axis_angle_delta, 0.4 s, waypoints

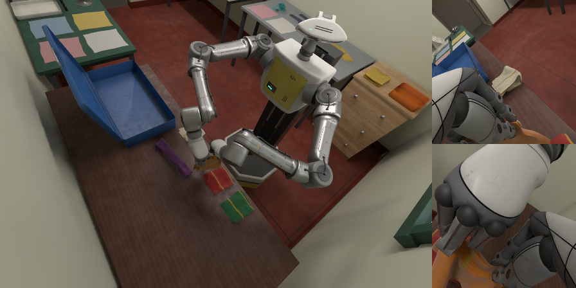R 701 77 960, 1 1 -100, 21 98 1, 0, tips 17 39 135, 27 52 135, 6 51 135, -11 47 60. L 618 97 960, 0 -1 -100, 21 98 -1, 0, tips 17 -39 135, 26 -54 136, 7 -55 136, -11 -46 60. Base. Camera 992 378 1776, -42 -35 -84, -78 61 14

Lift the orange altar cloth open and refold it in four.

right position: 0.5 0.1 -0.4; rotation: -0.31 0.92 0.24 0.3; thumb: 0.2 1.6 -0.5; index: -0.3 -0.7 -0.3; middle: 0.0 -0.6 -0.4; ring: 0.0 -0.1 0.1
left position: 0.4 0.1 -0.3; rotation: -0.31 0.94 0.15 0.3; thumb: 0.2 -1.6 -0.5; index: -0.3 0.8 -0.3; middle: -0.1 0.7 -0.4; ring: 0.0 0.0 0.0
base: -1.5 0.0 -1.0
